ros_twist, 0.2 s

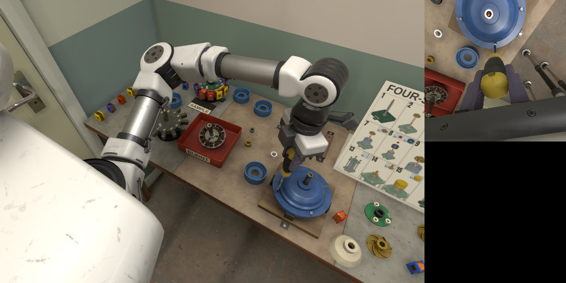R 580 -250 1024, 0 0 -100, -72 -69 0, 30. Base. Camera 199 -266 1499, 54 34 -77, 53 -85 -1

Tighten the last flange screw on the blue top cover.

twist: {linear: {x: 0.005, y: 0.001, z: 0.000}, angular: {x: 0.02, y: 0.03, z: -2.10}}
gripper: {position: 0.020}
cmd_vel: {linear: {x: 0.000, y: 0.000}, angular: {z: 0.00}}
